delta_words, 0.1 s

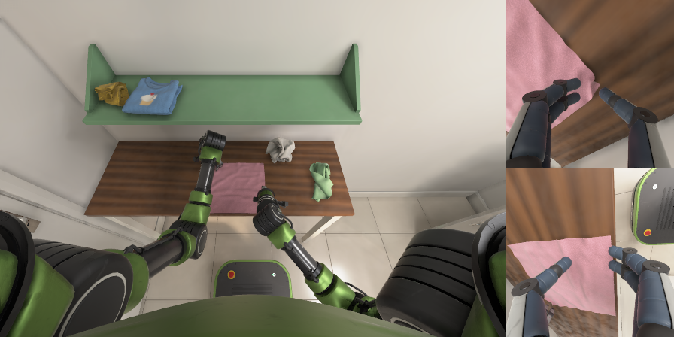R 39 764 295, -7 96 27, -8 27 -96, 53, tips 0 -35 145, 12 35 146, -12 35 147. L -190 772 502, 1 100 -1, -68 2 73, 26, tips 0 22 145, 12 -21 147, -12 -21 147. Base. Camera 1614, 0 85 52, 100 0 0

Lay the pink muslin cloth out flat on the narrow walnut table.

R right 0 close 1t500500500i500500500m500500500 L right 2 down 2 near 2 close 1t500500500i500500500m500500500 B500500500
